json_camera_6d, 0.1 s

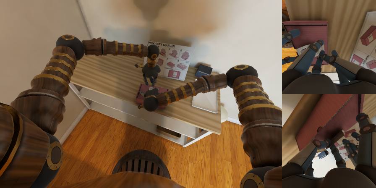R 109 9 849, 20 -15 97, 20 -96 -19, 0, tips 0 -5 179, 115 0 177, 0 10 178, -127 0 172. L 76 -109 893, 3 49 87, -51 -74 43, 0, tips 0 -28 160, 32 -6 189, -1 -37 191, -32 -4 189. Base. Head 8 55. Camera 1608, 0 -57 -82
{"right": {"position": [0.109, 0.009, 0.849], "rotation": [-0.960, -0.229, 0.163, 0.197, -0.962, -0.191], "gripper": 0.000, "thumb": [0.000, -0.005, 0.179], "index": [0.115, 0.000, 0.177], "middle": [0.000, 0.010, 0.178], "ring": [-0.127, 0.000, 0.172]}, "left": {"position": [0.076, -0.109, 0.893], "rotation": [-0.861, 0.454, -0.227, -0.507, -0.745, 0.434], "gripper": 0.000, "thumb": [0.000, -0.028, 0.160], "index": [0.032, -0.006, 0.189], "middle": [-0.001, -0.037, 0.191], "ring": [-0.032, -0.004, 0.189]}, "base": [0.000, 0.000, 0.000], "head": [0.140, 0.959]}

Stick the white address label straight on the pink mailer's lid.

{"right": {"position": [0.109, 0.009, 0.849], "rotation": [-0.960, -0.228, 0.164, 0.196, -0.962, -0.191], "gripper": 0.000, "thumb": [0.000, 0.003, 0.174], "index": [0.115, 0.000, 0.177], "middle": [0.001, -0.007, 0.167], "ring": [-0.129, 0.000, 0.171]}, "left": {"position": [0.100, -0.094, 0.895], "rotation": [-0.861, 0.456, -0.225, -0.507, -0.745, 0.434], "gripper": 0.000, "thumb": [0.000, -0.030, 0.158], "index": [0.032, -0.005, 0.190], "middle": [-0.001, -0.034, 0.190], "ring": [-0.032, -0.004, 0.190]}, "base": [0.000, 0.000, 0.000], "head": [0.143, 0.959]}
